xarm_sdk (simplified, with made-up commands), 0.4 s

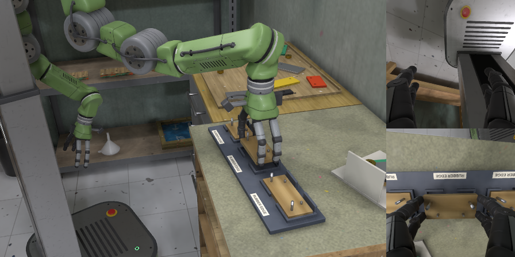R 317 -620 919, 0 0 -100, 30 95 0, 101, tips 18 -59 147, 18 58 147, -18 58 147, -18 -59 147. L 59 189 552, -42 0 -91, 0 -100 0, 126, tips 18 74 147, 18 -74 147, -18 -74 147, -18 74 147. Base. Camera -245 -1261 1465, 44 74 -50, 84 -54 -5
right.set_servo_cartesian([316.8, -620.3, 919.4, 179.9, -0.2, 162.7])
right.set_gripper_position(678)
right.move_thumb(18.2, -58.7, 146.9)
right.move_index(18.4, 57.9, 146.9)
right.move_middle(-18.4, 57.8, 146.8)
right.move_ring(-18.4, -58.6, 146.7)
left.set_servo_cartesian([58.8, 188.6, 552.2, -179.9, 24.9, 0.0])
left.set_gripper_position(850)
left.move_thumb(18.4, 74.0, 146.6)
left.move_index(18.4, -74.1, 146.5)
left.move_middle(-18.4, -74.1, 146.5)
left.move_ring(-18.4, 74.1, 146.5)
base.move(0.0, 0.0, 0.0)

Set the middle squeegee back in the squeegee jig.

right.set_servo_cartesian([316.4, -620.1, 900.6, 179.9, -0.1, 162.7])
right.set_gripper_position(577)
right.move_thumb(18.2, -42.9, 147.7)
right.move_index(18.4, 33.1, 147.8)
right.move_middle(-18.4, 32.9, 147.7)
right.move_ring(-18.4, -31.9, 147.6)
left.set_servo_cartesian([58.9, 188.6, 552.1, -180.0, 24.9, 0.0])
base.move(-0.1, -0.1, 0.0)
